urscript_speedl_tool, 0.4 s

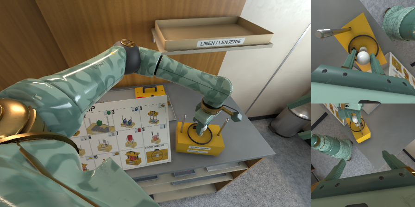R 427 328 253, -47 87 18, 36 0 93, 110. L 194 481 325, 2 100 0, -76 2 -65, 41. Base. Head 39 46. Camera 617, 0 72 69, 100 0 0

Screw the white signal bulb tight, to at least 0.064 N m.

speedl(in_tool([0.000, 0.000, 0.000, 0.00, 0.00, 0.00]), a=5) # right
rq_move(0) # right
speedl(in_tool([-0.003, -0.002, 0.002, 0.00, 0.00, -2.09]), a=5) # left
rq_move(160) # left
set_base([0.000, 0.000, 0.000])
set_head([0.00, 0.00])
